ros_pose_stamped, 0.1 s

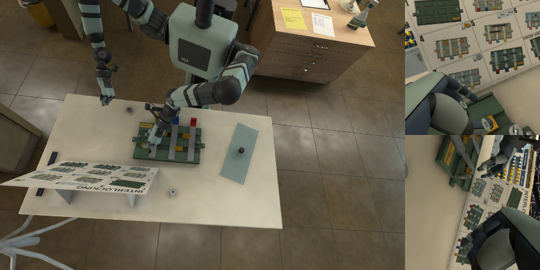R 432 -297 129, 57 -30 -76, 46 89 0, 0, tips 17 37 68, 14 41 105, 5 36 62, -8 34 56. L 504 -64 79, 21 -55 -81, -94 -33 -2, 19, tips 13 -17 104, 13 -62 105, 5 -36 62, -9 -34 55. Base. Camera 761 193 923, -42 -3 -91, -36 93 13
right_pose: {position: {x: 0.4324, y: -0.2969, z: 0.1295}, orientation: {x: 0.221, y: 0.913, z: -0.081, w: 0.334}}
right_gripper: {position: 0.0000}
right_thumb: {thumb_x: 0.0175, thumb_y: 0.0366, thumb_z: 0.0677}
right_index: {index_x: 0.0144, index_y: 0.0406, index_z: 0.1047}
right_middle: {middle_x: 0.0049, middle_y: 0.0364, middle_z: 0.0623}
right_ring: {ring_x: -0.0084, ring_y: 0.0336, ring_z: 0.0558}
left_pose: {position: {x: 0.5042, y: -0.0639, z: 0.0786}, orientation: {x: 0.776, y: -0.551, z: 0.256, w: 0.169}}
left_gripper: {position: 0.0192}
left_thumb: {thumb_x: 0.0130, thumb_y: -0.0171, thumb_z: 0.1045}
left_index: {index_x: 0.0126, index_y: -0.0617, index_z: 0.1054}
left_middle: {middle_x: 0.0055, middle_y: -0.0361, middle_z: 0.0623}
left_ring: {ring_x: -0.0086, ring_y: -0.0339, ring_z: 0.0550}
base: {forward: 0.0000, left: 0.0000, turn_left: 0.000}

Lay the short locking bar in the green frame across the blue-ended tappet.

right_pose: {position: {x: 0.4322, y: -0.2970, z: 0.1295}, orientation: {x: 0.221, y: 0.913, z: -0.081, w: 0.334}}
right_thumb: {thumb_x: 0.0174, thumb_y: 0.0367, thumb_z: 0.0677}
right_index: {index_x: 0.0141, index_y: 0.0404, index_z: 0.1051}
right_middle: {middle_x: 0.0057, middle_y: 0.0367, middle_z: 0.0629}
right_ring: {ring_x: -0.0082, ring_y: 0.0334, ring_z: 0.0564}
left_pose: {position: {x: 0.5043, y: -0.0641, z: 0.0788}, orientation: {x: 0.776, y: -0.551, z: 0.256, w: 0.169}}
left_gripper: {position: 0.0263}
left_thumb: {thumb_x: 0.0130, thumb_y: -0.0101, thumb_z: 0.1055}
left_index: {index_x: 0.0126, index_y: -0.0697, index_z: 0.1064}
left_middle: {middle_x: 0.0055, middle_y: -0.0361, middle_z: 0.0625}
left_ring: {ring_x: -0.0086, ring_y: -0.0342, ring_z: 0.0549}
